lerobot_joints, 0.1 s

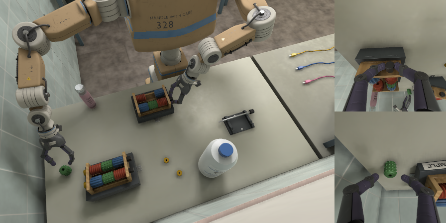R joints 99 75 -124 72 -34 1 16, 467 -647 68, 53 -14 -84, 25 97 0, 51, tips 0 -35 146, 0 33 146. L joints 93 -5 -107 90 -46 0 5, 328 -107 77, 0 -46 -89, 100 -1 0, 16, tips 0 16 145, 0 -17 146. Torso joints 538. Base. Camera 766 -277 882, -42 14 -90, 32 95 0
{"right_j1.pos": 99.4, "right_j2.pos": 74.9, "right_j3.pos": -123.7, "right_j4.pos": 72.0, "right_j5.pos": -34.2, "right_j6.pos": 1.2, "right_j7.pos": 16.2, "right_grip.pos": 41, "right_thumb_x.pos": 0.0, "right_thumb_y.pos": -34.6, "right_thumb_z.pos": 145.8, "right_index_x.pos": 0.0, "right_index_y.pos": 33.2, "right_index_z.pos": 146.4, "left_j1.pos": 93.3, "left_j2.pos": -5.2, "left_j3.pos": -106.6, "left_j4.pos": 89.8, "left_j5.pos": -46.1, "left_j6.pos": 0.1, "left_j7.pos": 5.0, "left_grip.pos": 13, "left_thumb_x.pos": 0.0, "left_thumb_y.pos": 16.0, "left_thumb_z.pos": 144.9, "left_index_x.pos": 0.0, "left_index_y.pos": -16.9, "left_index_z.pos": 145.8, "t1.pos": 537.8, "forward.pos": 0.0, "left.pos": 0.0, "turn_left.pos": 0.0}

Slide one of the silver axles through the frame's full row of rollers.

{"right_j1.pos": 95.4, "right_j2.pos": 72.1, "right_j3.pos": -123.7, "right_j4.pos": 68.1, "right_j5.pos": -30.7, "right_j6.pos": 3.0, "right_j7.pos": 17.3, "right_grip.pos": 35, "right_thumb_x.pos": 0.0, "right_thumb_y.pos": -32.4, "right_thumb_z.pos": 145.8, "right_index_x.pos": 0.0, "right_index_y.pos": 30.1, "right_index_z.pos": 146.3, "left_j1.pos": 93.5, "left_j2.pos": -4.9, "left_j3.pos": -106.4, "left_j4.pos": 90.2, "left_j5.pos": -46.1, "left_j6.pos": 0.0, "left_j7.pos": 5.1, "left_grip.pos": 16, "left_thumb_x.pos": 0.0, "left_thumb_y.pos": 19.5, "left_thumb_z.pos": 144.9, "left_index_x.pos": 0.0, "left_index_y.pos": -19.9, "left_index_z.pos": 145.8, "t1.pos": 537.7, "forward.pos": 0.0, "left.pos": 0.1, "turn_left.pos": 0.0}
